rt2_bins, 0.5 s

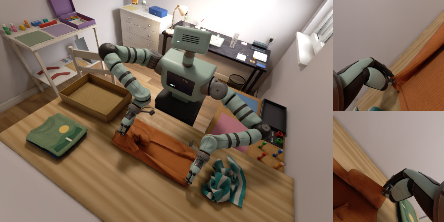R 561 -76 115, 33 -8 -94, 94 -2 33, 0, tips 13 36 102, 18 48 104, 3 48 104. L 572 297 47, 50 0 -87, -87 -1 -50, 0, tips 14 -36 103, 18 -48 105, 3 -45 104. Base. Camera 873 245 794, -62 -24 -75, -49 86 12

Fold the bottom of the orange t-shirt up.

0 82 129 116 131 104 107 255 128 128 128 128 128 128 128 128 128 116 128 125 128 94 128 255 128 127 128 127 129 128 128 129 128 128 128 128
